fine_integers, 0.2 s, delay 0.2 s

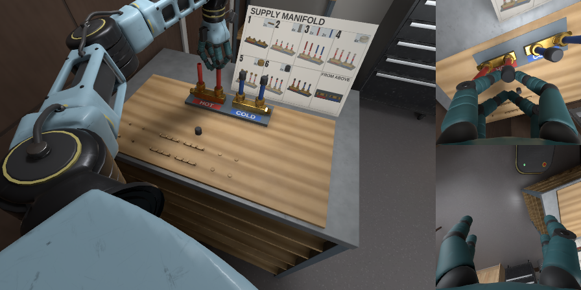R 447 -320 360, 0 0 -100, 0 100 0, 112, tips 19 -66 131, 19 66 131, -19 66 131, -19 -66 131. L 533 474 188, 0 0 -100, 1 -100 0, 16, tips 18 16 130, 19 -17 131, -19 -6 127, -19 5 126. Base. Head 44 53. Camera 108 52 563, 43 42 -80, 69 -72 0
44680,-31988,36015,-3,-31397,22,11170,1856,-6590,13113,1857,6578,13118,-1857,6577,13118,-1857,-6576,13119,53320,47398,18804,31385,216,48,1643,1813,1585,13018,1857,-1678,13068,-1857,-570,12654,-1857,496,12646,0,0,0,7631,9217

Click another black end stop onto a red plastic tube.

44701,-31980,36008,-2,-31400,1,11170,1856,-6583,13116,1857,6567,13123,-1857,6567,13122,-1857,-6567,13123,53349,47418,17653,31398,225,69,182,1815,-214,12287,1957,1224,11644,-1857,1008,11762,-1857,-1079,11749,-2,-3,-2,7628,9216
